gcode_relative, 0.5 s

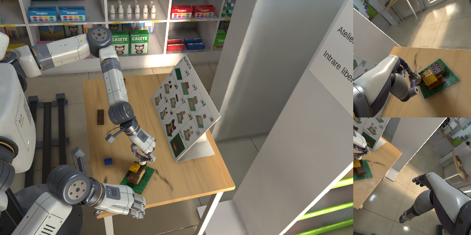R 390 -345 267, 0 0 -100, 100 0 0, 96, tips 15 -12 123, 21 106 124, 4 106 125, -13 107 122, -28 104 102. L 514 -69 84, 1 0 -100, -78 63 -1, 8, tips 18 -31 107, 18 -62 109, 6 -45 63, -10 -42 56, -22 -42 51. Base. Camera 364 -708 1035, 26 64 -72, 96 -25 12

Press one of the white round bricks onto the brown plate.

T2 G91 G1 X-1.2 Y-2.6 Z-5.3 A0.0 B0.0 C-1.0 S0.0
